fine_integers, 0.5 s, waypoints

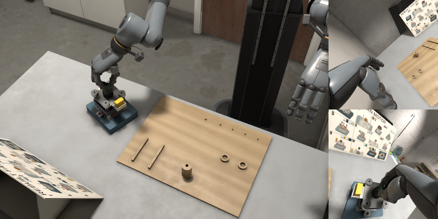R 422 -524 153, 2 -2 -100, 48 -88 2, 5, tips 17 38 123, 25 60 124, 6 58 124, -14 43 56. L 521 60 316, 0 0 -100, -93 36 0, 96, tips 17 13 122, 29 -106 123, 6 -107 125, -18 -107 121. Base. Camera 1204 -132 1038, -62 -16 -77, -21 98 -3
42211,-52355,15288,30226,7793,222,475,1660,3760,12311,2466,5972,12406,560,5797,12372,-1358,4305,5630,52135,5997,31559,-17704,25947,-22,9600,1685,1264,12196,2906,-10601,12348,560,-10693,12458,-1799,-10703,12099,0,0,0

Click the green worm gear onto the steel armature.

42177,-52485,15619,30226,7792,214,0,1861,5163,11902,2374,5271,12171,560,5182,12151,-1347,4309,5622,52125,5999,31576,-17713,25939,-36,9600,1685,1264,12196,2906,-10599,12348,560,-10691,12459,-1799,-10702,12099,3,0,1
